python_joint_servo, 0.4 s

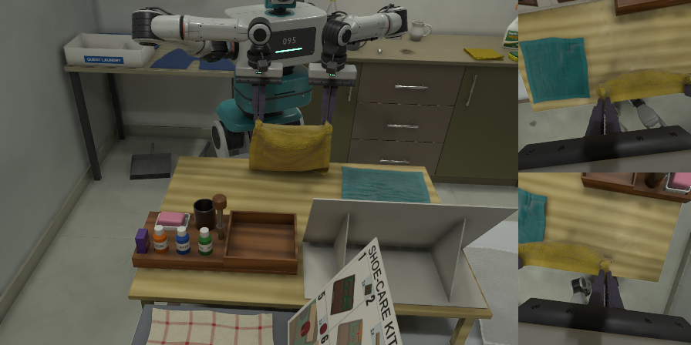R joints 129 51 -109 120 -63 89 -88, 360 -204 193, -1 0 -100, -46 -89 0, 4. L joints 109 6 -92 77 -71 95 44, 453 -26 196, -1 0 -100, -46 -89 0, 4. Torso joints 258. Base. Camera 1443 -703 809, -75 35 -56, 41 91 2
right.servo_j([2.246, 0.888, -1.900, 2.098, -1.104, 1.550, -1.532])
right.gripper.move(0.004)
left.servo_j([1.907, 0.096, -1.602, 1.338, -1.237, 1.655, 0.771])
left.gripper.move(0.004)
torso.move(0.258)
base.move(0.000, 0.000, 0.000)

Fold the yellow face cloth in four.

right.servo_j([2.118, 0.897, -1.951, 1.955, -1.241, 1.504, -1.686])
right.gripper.move(0.000)
left.servo_j([1.816, -0.058, -1.656, 1.034, -1.311, 1.608, 0.613])
left.gripper.move(0.003)
